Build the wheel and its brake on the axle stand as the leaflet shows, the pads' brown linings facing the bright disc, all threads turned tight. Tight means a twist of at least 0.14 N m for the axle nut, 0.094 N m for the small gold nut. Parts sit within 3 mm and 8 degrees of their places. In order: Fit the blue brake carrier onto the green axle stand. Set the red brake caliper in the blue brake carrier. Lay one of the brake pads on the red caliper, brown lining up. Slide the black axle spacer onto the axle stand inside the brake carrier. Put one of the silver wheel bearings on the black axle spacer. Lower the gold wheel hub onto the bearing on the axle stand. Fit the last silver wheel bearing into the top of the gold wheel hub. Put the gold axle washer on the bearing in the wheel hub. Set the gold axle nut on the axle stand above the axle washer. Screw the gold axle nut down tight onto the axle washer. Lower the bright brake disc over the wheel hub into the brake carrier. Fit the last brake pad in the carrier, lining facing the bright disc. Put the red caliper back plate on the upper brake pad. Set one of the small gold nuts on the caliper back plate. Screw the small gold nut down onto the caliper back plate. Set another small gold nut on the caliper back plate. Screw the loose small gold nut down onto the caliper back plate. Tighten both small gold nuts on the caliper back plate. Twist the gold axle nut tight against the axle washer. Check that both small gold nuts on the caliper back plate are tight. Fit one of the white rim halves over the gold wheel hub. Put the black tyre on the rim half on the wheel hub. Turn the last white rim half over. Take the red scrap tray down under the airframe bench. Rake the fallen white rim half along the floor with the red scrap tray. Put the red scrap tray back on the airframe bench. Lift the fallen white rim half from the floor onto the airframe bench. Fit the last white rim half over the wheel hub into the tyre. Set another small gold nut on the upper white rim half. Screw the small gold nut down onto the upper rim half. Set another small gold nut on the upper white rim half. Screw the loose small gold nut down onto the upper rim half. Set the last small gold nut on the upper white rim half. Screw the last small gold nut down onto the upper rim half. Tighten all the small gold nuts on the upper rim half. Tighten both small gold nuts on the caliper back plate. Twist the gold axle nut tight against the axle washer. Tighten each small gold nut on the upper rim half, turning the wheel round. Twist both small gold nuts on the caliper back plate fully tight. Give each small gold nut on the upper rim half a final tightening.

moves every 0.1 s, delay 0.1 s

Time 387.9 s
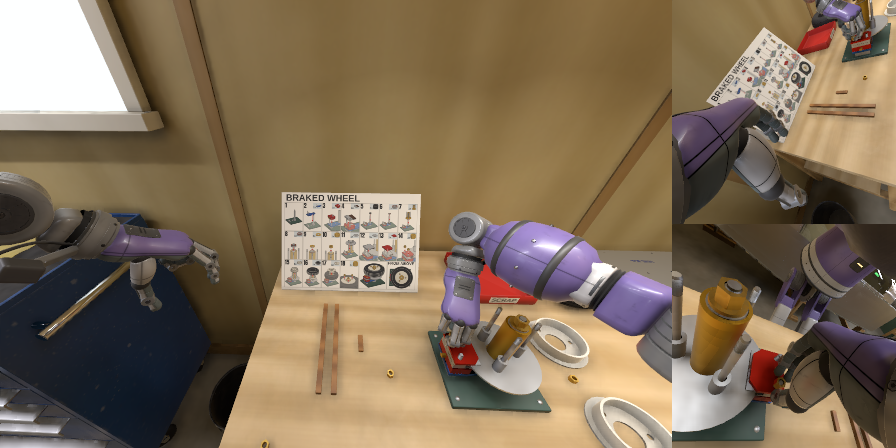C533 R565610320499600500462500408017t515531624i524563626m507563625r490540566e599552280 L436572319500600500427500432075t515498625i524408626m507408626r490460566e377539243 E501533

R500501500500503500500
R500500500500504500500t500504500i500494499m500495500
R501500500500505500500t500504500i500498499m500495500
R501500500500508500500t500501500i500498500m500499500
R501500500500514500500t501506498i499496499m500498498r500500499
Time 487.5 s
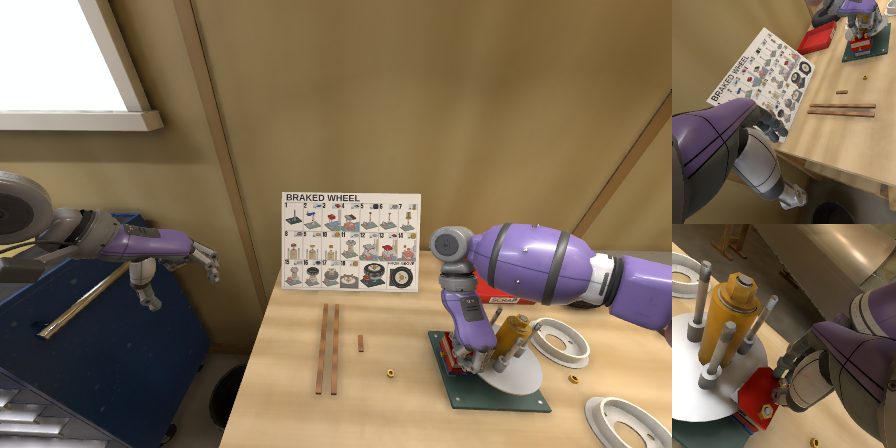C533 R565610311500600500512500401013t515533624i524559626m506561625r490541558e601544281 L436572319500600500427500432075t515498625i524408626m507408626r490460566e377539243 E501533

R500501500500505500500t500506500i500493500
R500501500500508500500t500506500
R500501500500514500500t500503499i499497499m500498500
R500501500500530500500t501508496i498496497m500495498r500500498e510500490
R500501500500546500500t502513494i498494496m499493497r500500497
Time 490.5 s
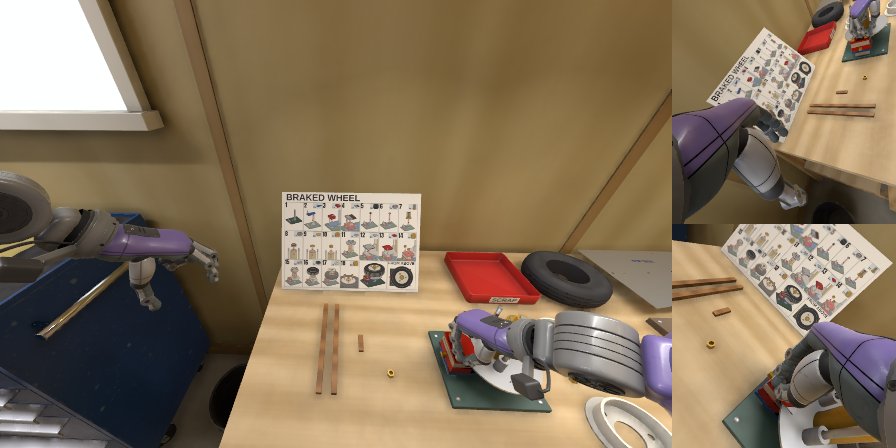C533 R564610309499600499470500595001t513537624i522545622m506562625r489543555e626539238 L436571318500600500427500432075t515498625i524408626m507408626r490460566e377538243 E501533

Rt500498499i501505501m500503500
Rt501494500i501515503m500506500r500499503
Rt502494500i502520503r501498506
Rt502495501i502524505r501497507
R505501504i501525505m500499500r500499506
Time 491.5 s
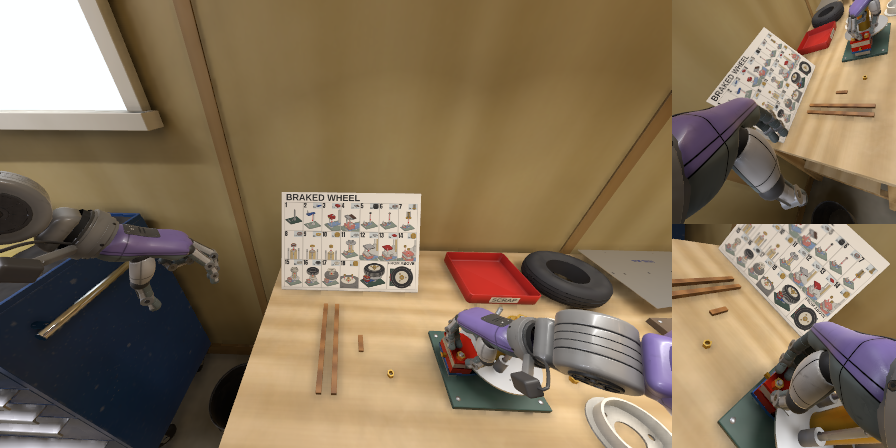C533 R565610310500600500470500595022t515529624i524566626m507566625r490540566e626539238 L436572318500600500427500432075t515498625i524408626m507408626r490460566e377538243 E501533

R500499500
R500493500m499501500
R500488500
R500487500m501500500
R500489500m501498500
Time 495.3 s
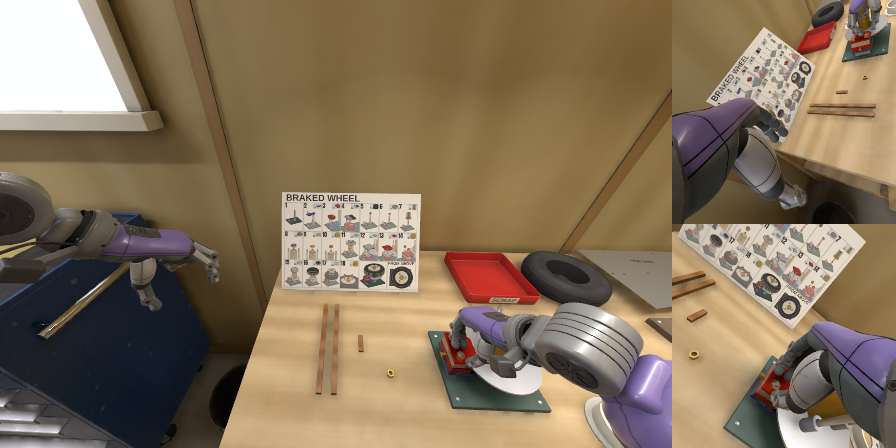C533 R565607309500600497494503600020t515529624i524564626m507564625r490540566e613575229 L436572319500600500427500432075t515498625i524408626m507408626r490460566e377539243 E501533

hold
R500501500500492500500
R500501500500484500500
R500501500500481500500
R500501500500480500500
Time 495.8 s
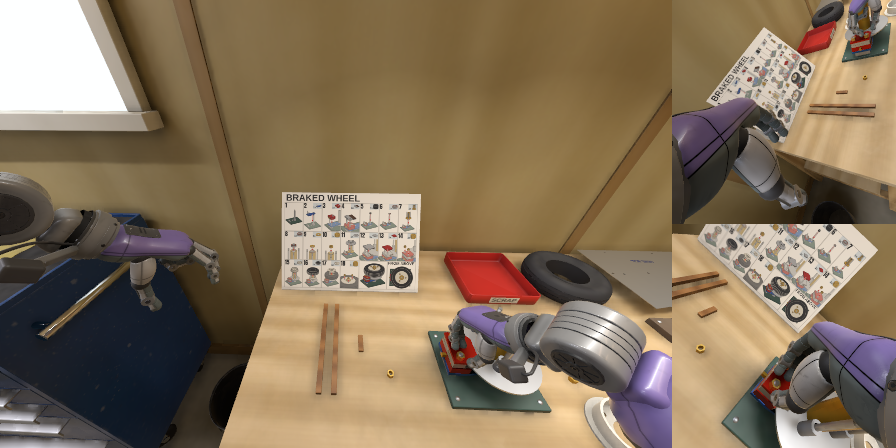C533 R565607309501600496480504598020t515529624i524564626m507564625r490540566e615573229 L436572319500600500427500432075t515498625i524408626m507408626r490460566e377539243 E501533

R500501500500480500500
R501500501500480500500
R500500500500480501500
R500501500500480501500
R500501500500480500500
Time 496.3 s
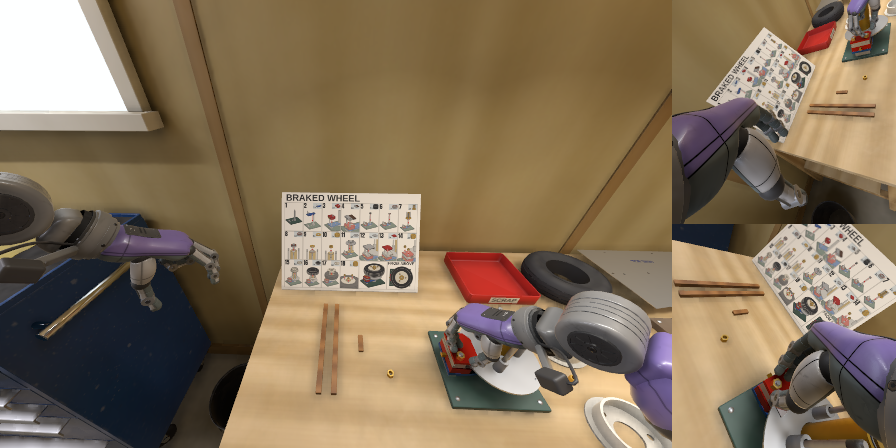C533 R565608309502600497446504584020t515529624i524564626m507564625r490540566e619565229 L436572319500600500427500432075t515498625i524408626m507408626r490460566e377539243 E501533

R500501500500481500500
R500500500500480500500
R500501500500480500500
R501501501500480500500
R501501500500480500500
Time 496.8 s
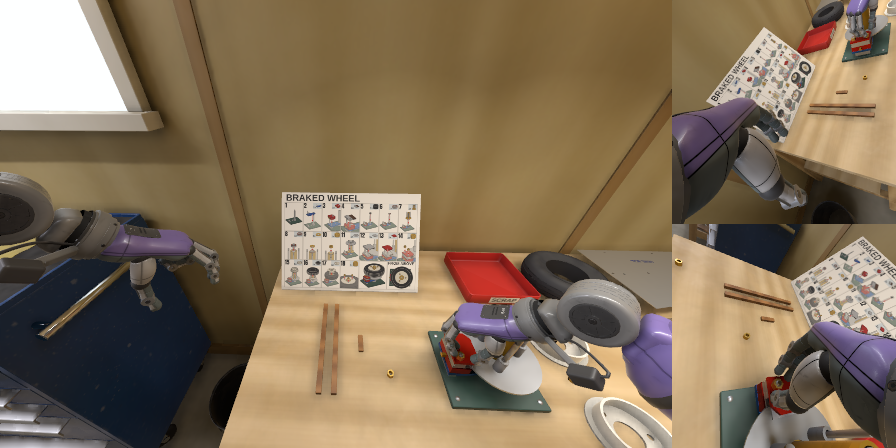C533 R565608309503600498420503560020t515529624i524564626m507564625r490540566e620563233 L436572319500600500427500432075t515498625i524408626m507408626r490460566e377539243 E501533

R500500500500480500500
R500501500500480500500
R500501500500480500500
R500502500500481500500
R500504500500485500500
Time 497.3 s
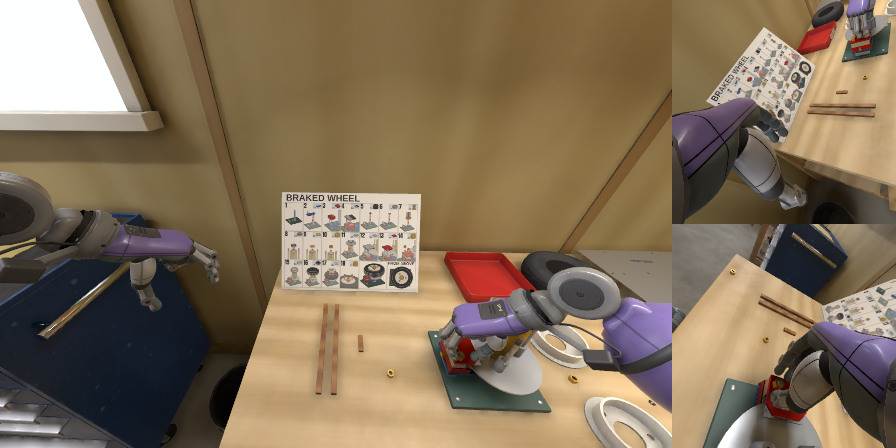C533 R565608309503600499404503528020t515529624i524564626m507564625r490540566e617566239 L436572319500600500427500432075t515498625i524408626m507408626r490460566e377539243 E501533

R500506500499489499500
R500505500
R500502500500498500500
hold
hold
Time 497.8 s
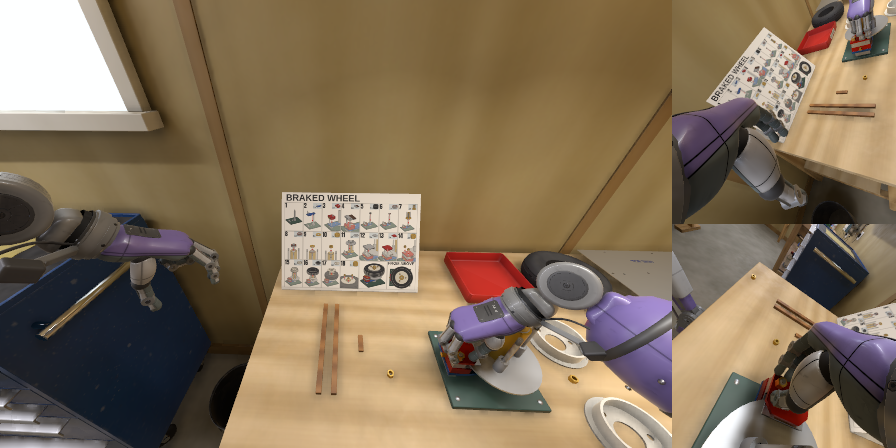C533 R565610309504600499401504514020t515529624i524564626m507564625r490540566e615568242 L436572319500600500427500432075t515498625i524408626m507408626r490460566e377539243 E501533

R500499501
R499499502500499500500
hold
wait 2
Rt500505500i500494500m500495500
hold
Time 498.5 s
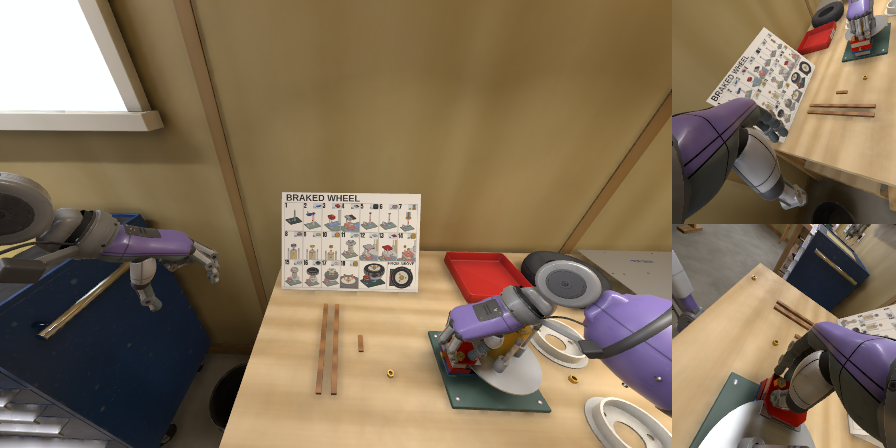C533 R565610310503600499401504514020t515529624i524564626m507564625r490540566e615568243 L436572319500600500427500432075t515498625i524408626m507408626r490460566e377539243 E501533

Rt500505500i500494500m500495500
Rt500504500i500493500m500499500
Rt500504500i500498500
Rt500504500i499500499m500500499
Rt500502499i499495498m500497499
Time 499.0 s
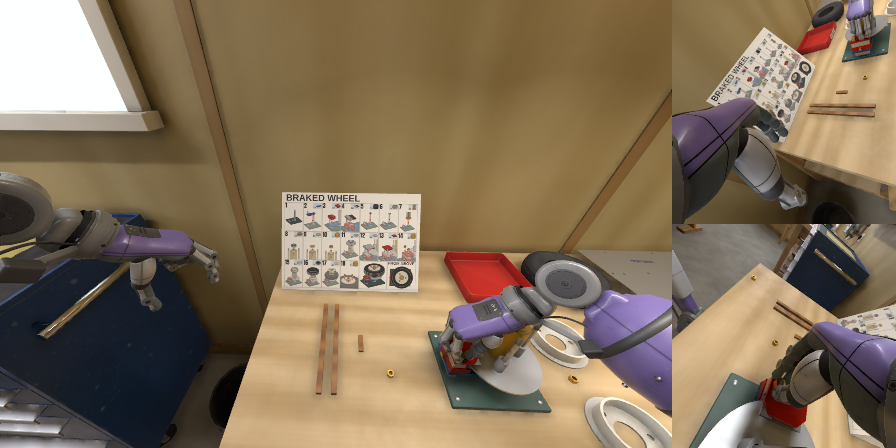C533 R565610310503600500401503514008t515536625i524557627m507560626r490540566e615568243 L436572319500600500427500432075t515498625i524408626m507408626r490460566e377539243 E501533

Rt501507498i499491498m499494498r500500498
Rt501512496i498489497m499492497r500500497
Rt501513495r500500497
Rt501509497i498493498m500496499r500500497
Rr500500497
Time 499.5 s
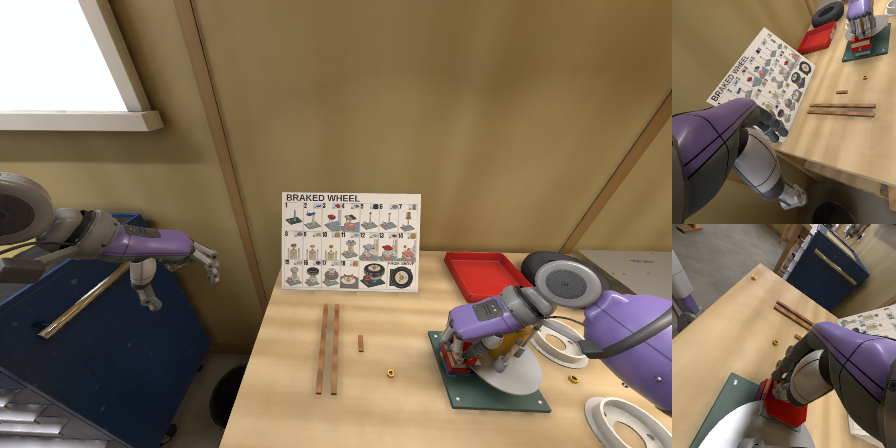C533 R565610310503600499401503514004t515538624i524555626m506558625r490540563e615568243 L436572319500600500427500432075t515498625i524408626m507408626r490460566e377539243 E501533

Rr500500497
Ri498492497m500496498r500501497
hold
R500500500500503500500t501513495i497490496m500494497r500501498
R500500500500508500500t502518493i497488495m500492496r500501498
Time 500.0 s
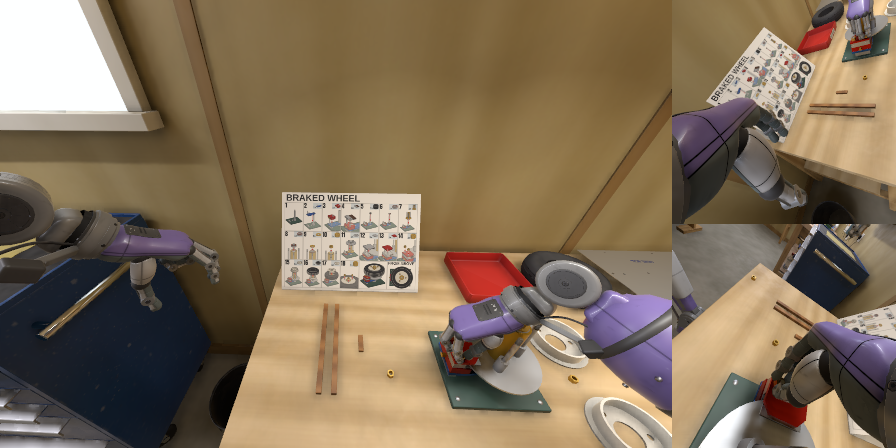C533 R565610310503600500401503514004t515538624i525555626m506558625r490541559e615568243 L436572319500600500427500432075t515498625i524408626m507408626r490460566e377539243 E501533

R500500500500517500500
R500500501501528500500t502518493i497488495m500491496r500501498
R500500500501536500500t502520492i496488495r500501499e508494477
R500500500500539500500t504522491i496487495m499490496
R500500501500531500500t506524489i496486494m499488494
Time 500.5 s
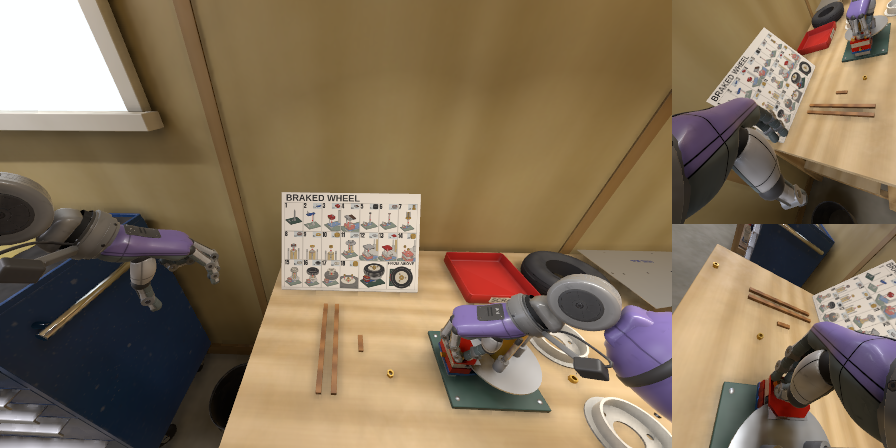C533 R565610310503600499413504549002t513539623i525554626m506558625r490543556e618566235 L436572319500600500427500432075t515498625i524408626m507408626r490460566e377539243 E501533

R500500501500517500500t508525488m499487493
Rt508523489m500487493
R500503501t506518492i496492496m500489494
hold
Rt506516493i497493497m499490495r500500501
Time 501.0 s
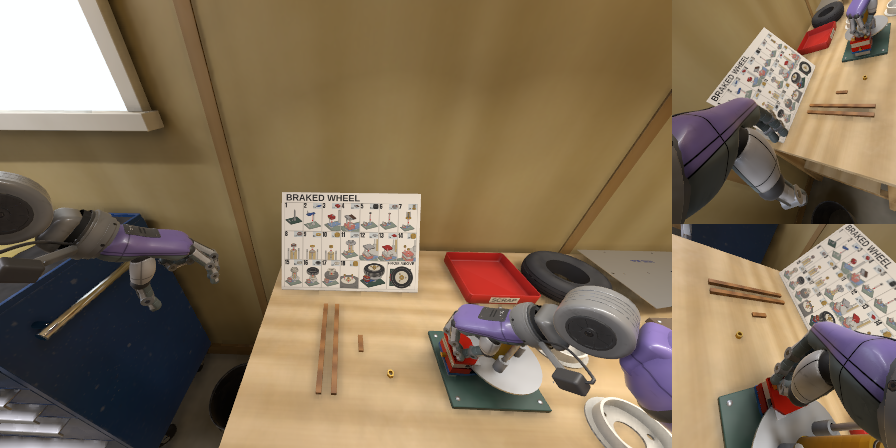C533 R565609310503600498431503572000t512545621i524548624m506557625r490543556e619565231 L436572319500600500427500432075t515498625i524408626m507408626r490460566e377539243 E501533

Rt505504498i500502499m500496497r500499504
Rt504490503i501511502m501504500r500499505
Rt504485504i501514502m501507501r500497507
Rt504484504i501515502m501507502r500498507
Rt503488502i500511501m500503501
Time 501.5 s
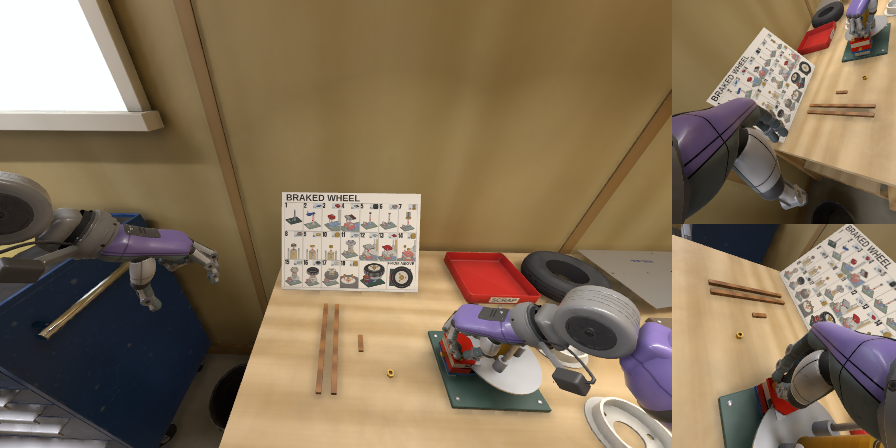C533 R565609310503600498431503572007t514537623i524557625m506561625r490541562e619565232 L436572319500600500427500432075t515498625i524408626m507408626r490460566e377539243 E501533

Rt501496500i499503500
Rt500501500i499499500
Rt499503499
Ri500498500
hold
hold
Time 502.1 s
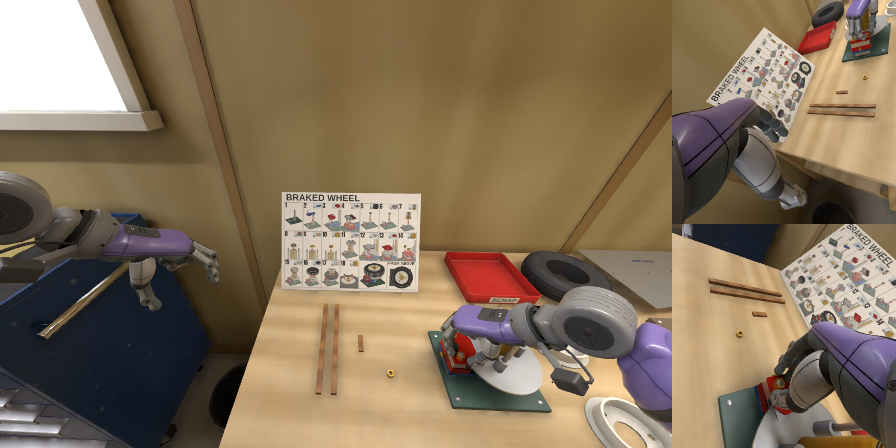C533 R565610310503600498430504572019t515530624i524564626m506564626r490540566e619565231 L436572319500600500427500432075t515498625i524408626m507408626r490460566e377539243 E501533

R500492500
R500484501
R501477506500499500500
R501477513500497500500
R502489521500495500500
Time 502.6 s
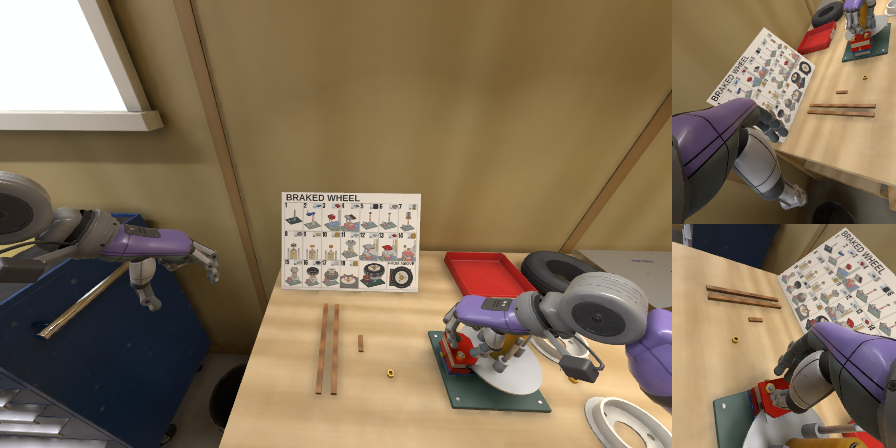C533 R565603311503600498430504571019t515530624i524564626m506564626r490540566e620563233 L436572319500600500427500432075t515498625i524408626m507408626r490460566e377539243 E501533

R502505525500495500500
R501516519500496500500
R501517510
R501511503
R500505501500500500500
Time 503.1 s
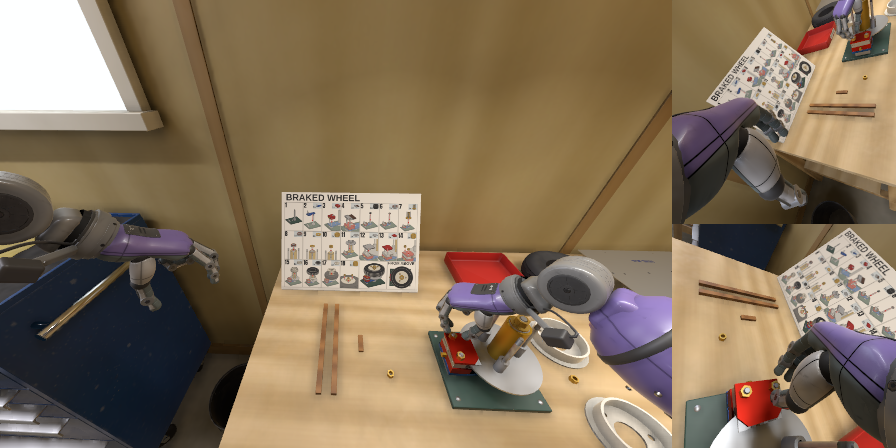C533 R566606320503600498425504566019t515530624i524564626m506564626r490540566e615568241 L436572318500600500427500432075t515498625i524408626m507408626r490460566e377539243 E501533

hold
R500500500
hold
R500503500500504500500
R500506500500508500500
R499508500
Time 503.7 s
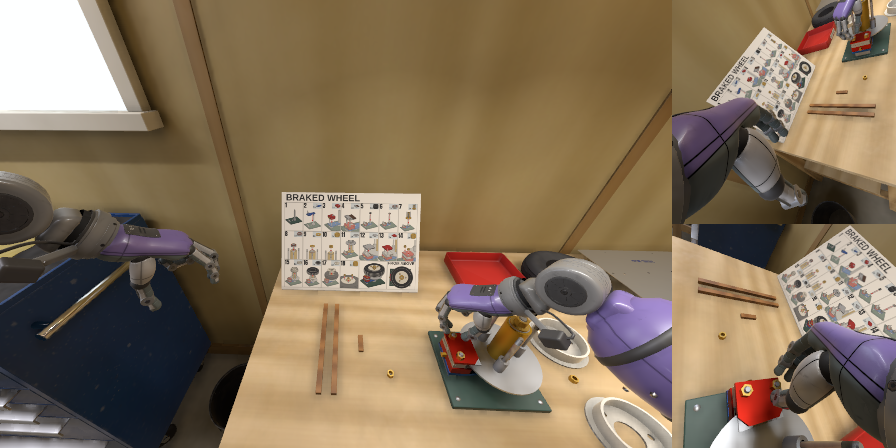C533 R566607320503600498427504568019t515530624i524564626m506564626r490540566e615569241 L436572319500600500427500432075t515498625i524408626m507408626r490460566e377539243 E501533

R500506500500502500500
R500505500
hold
hold
hold
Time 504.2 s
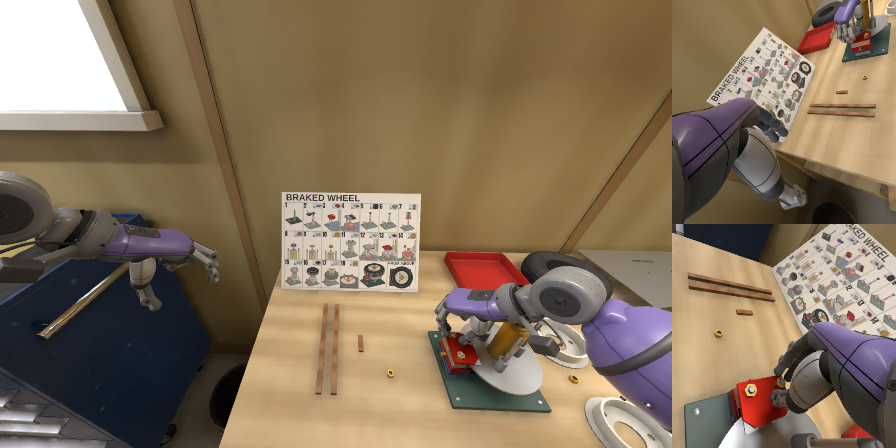C533 R565610320503600497430504572019t515530624i524564626m506564626r490540566e615570240 L436572319500600500427500432075t515498625i524408626m507408626r490460566e377539243 E501533

Rt500504501i500494500m500494500
Rt500504501
Rt500505500i500493499m500499499
Rt500507499i499498499
Rt500507499
Rt500504498i499496499m500497499r500500499
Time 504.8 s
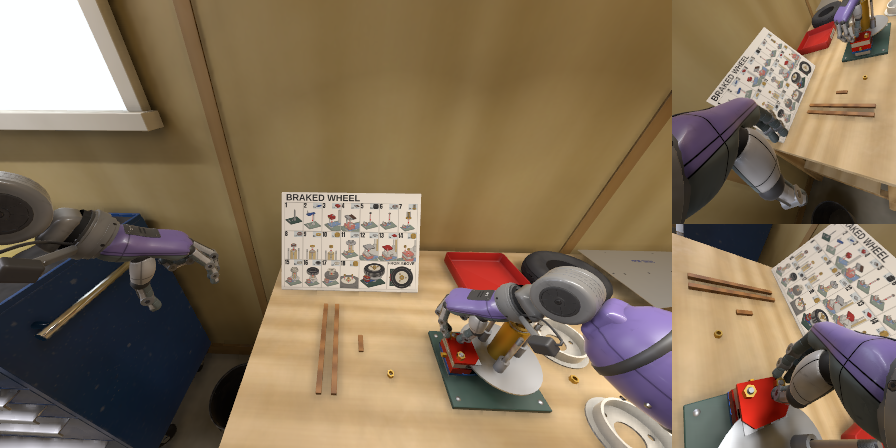C533 R565610320503600498430504572011t515535625i524559626m506562625r490540566e615570240 L436572319500600500427500432075t515498625i524408626m507408626r490460566e377539243 E501533

Rt501507497i499492498m500494499r500500498
Rr500500497
Rt501505498i499494498m500498499r500500497
Rt501507498i498494498r500500497
Rt501509498i498493498m500498499r500500497
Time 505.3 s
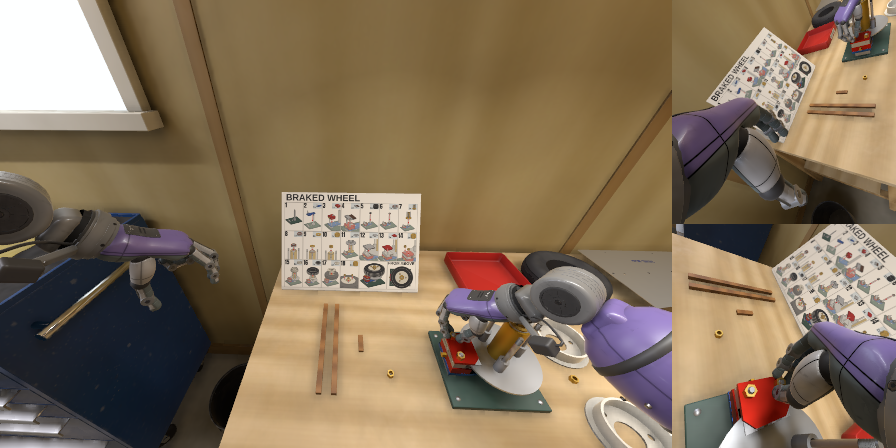C533 R565610320503600498430504572007t515536624i525559626m506558625r490540563e615570240 L436572319500600500427500432075t515498625i524408626m507408626r490460566e377539243 E501533

Rt501510497r500500497
Ri498492497r500500497
R500500500500504500500t502515495i498489496m499494498r500501497
R500500501500509500500t502520492i497486494m499492496
R500499501500517500500t503521491r500501498
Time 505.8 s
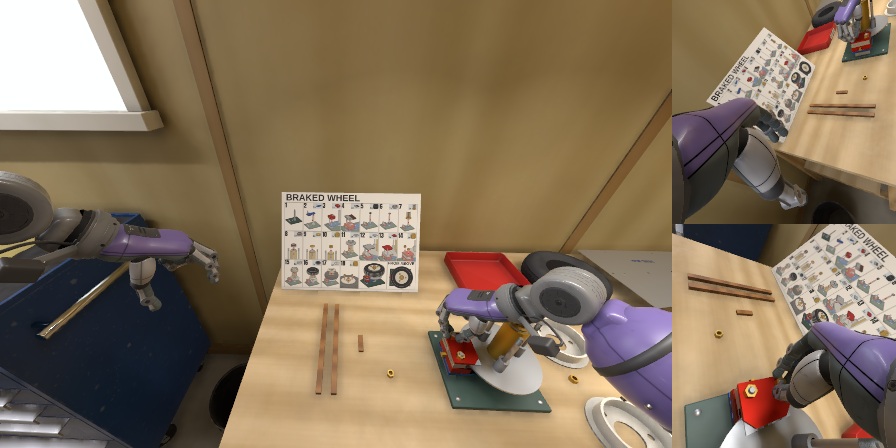C533 R565610320502600497432503573006t515537624i525559626m506558624r490540559e615570240 L436572319500600500427500432075t515498625i524408626m507408626r490460566e377539243 E501533

R500499501500527500500t503522491i496485494m500494497r500501499
R500499501500535499500t504524490i496484494m500492497r500501499
R500500501500540499500t505526488m500489495r500501499
R501500502501533500500r500501499
R501499502501517500500t507526488i495487494
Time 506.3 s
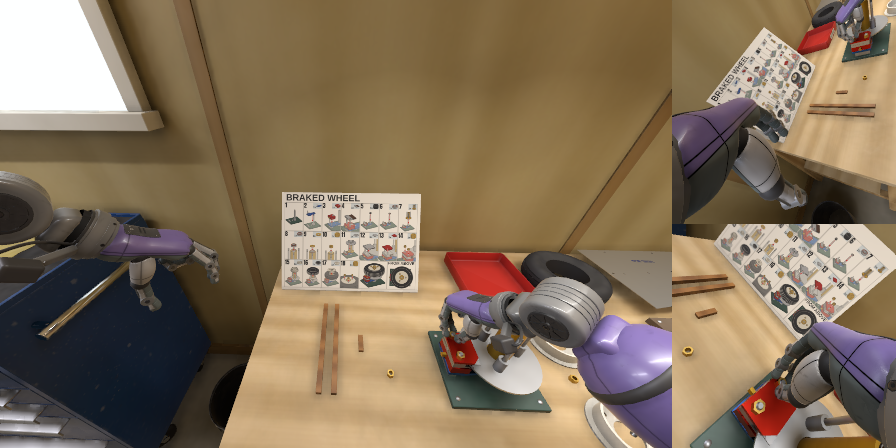C533 R565610320501600496475504597004t511538623i526556626m505558624r490542556e612575238 L436572319500600500427500432075t515498625i524408626m507408626r490460566e377539243 E501533

R502499502500506499500
Rt510526489m500486494
hold
Rt504513495i499497499m500494497
Rt497500499i502502501m499501500
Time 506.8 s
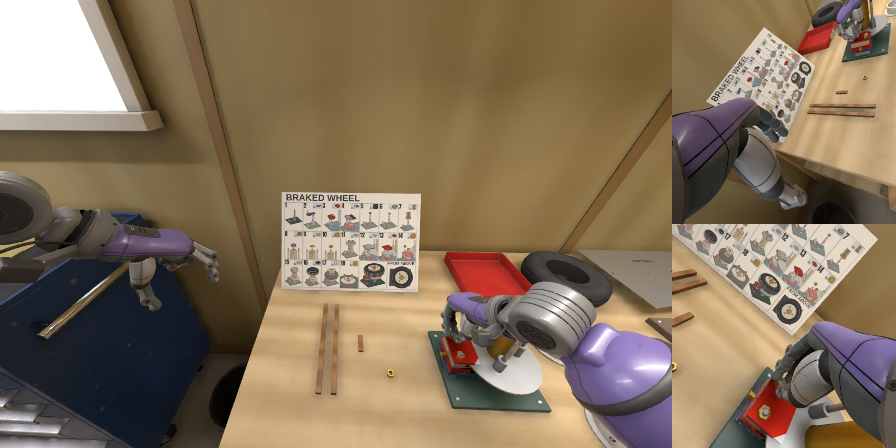C533 R565610320500600497489503599002t512539623i525553624m506557625r490543556e610577238 L436572319500600500427500432075t515498625i524408626m507408626r490460566e377539243 E501533

Rt497500499i502503501m499503500
Rt498500499i501504500m500504500
Rt499500499i500504500m500504500
Rt500499500i500503500m500503500
Rt502495500i499506500m500504500r500499504
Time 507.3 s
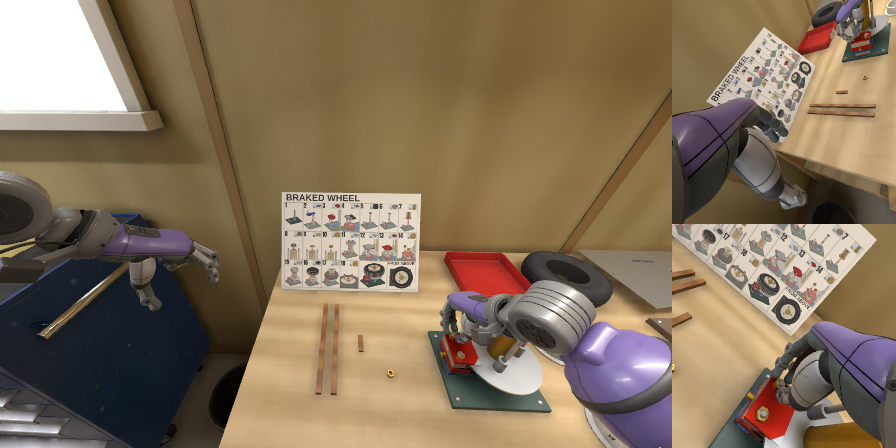C533 R565610320501600497490503599009t510535623i527558625m506561624r490543556e610577238 L436572319500600500427500432075t515498625i524408626m507408626r490460566e377539243 E501533

Rt504494501i498505500r500498506
Rt505495501m501501501r500498507
Rt503498501r500499505
Ri499500500r500500504
hold
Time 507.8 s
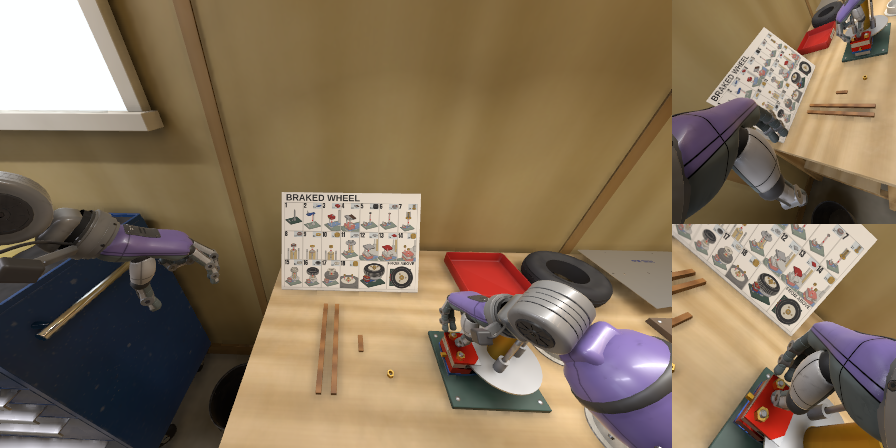C533 R565610320501600497490504599020t514529624i525564625m506564625r490540563e610577238 L436572319500600500427500432075t515498625i524408626m507408626r490460566e377539243 E501533

hold
R500501500500483500500
R501501500500468500500
R502500500500474500500
hold
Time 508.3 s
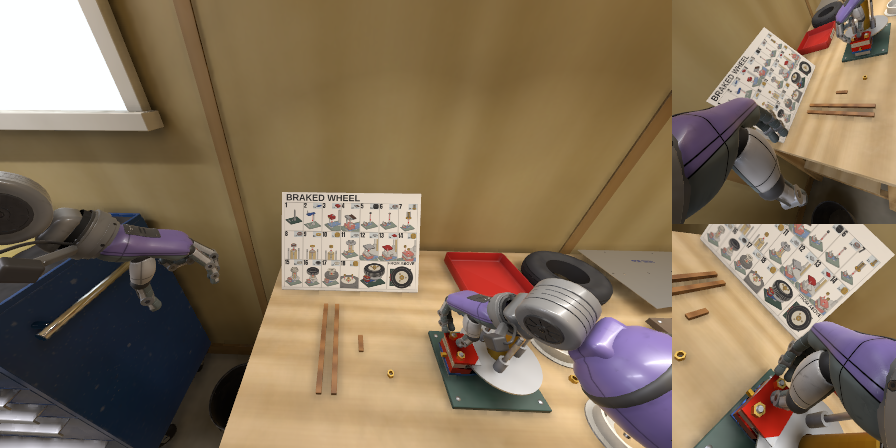C533 R565610320502600496468504595020t514529624i524564625m506564625r490541566e613573238 L436572319500600500427500432075t515498625i524408626m507408626r490460566e377539243 E501533

R499499500
hold
Rt501503500i500498500m500497500
Rt501505500i500496500m500495500
Rt501505500m500495500
